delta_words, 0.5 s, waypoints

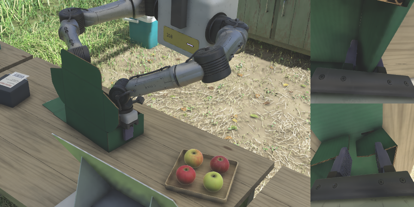R -250 957 1569, 10 99 9, 71 -13 69, 49. L -94 1008 1383, 5 100 -5, 70 -7 -71, 21. Base. Camera 1846, 1 54 84, 100 -1 0

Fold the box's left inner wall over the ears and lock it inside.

R up 5 away 1 tipleft 1 open 1 L right 1 up 4 away 2 tipaway 2 tipleft 3 close 14 B500500500
